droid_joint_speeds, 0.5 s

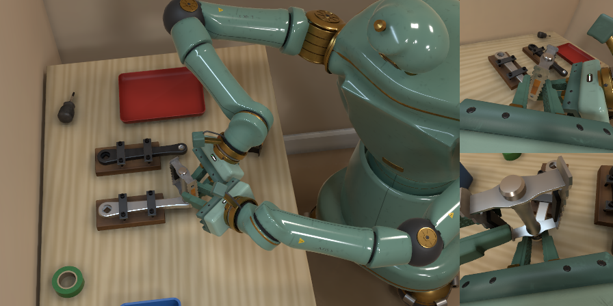R joints 141 49 -113 127 90 -104 133, 613 -254 846, 65 -27 -71, -37 -93 2, 18. L joints 107 -4 -71 58 132 -56 -31, 636 -225 906, -4 -93 -38, -100 4 1, 23. Torso joints 83. Camera 1229 376 2216, -44 -37 -81, -62 79 -2

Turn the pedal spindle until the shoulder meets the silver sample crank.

[0.15, -0.45, -0.23, -0.30, 0.54, -0.33, 0.83, 0.90, 0.05, -0.34, 0.23, -0.75, 0.35, -0.58, -0.37, 0.82, -0.001]
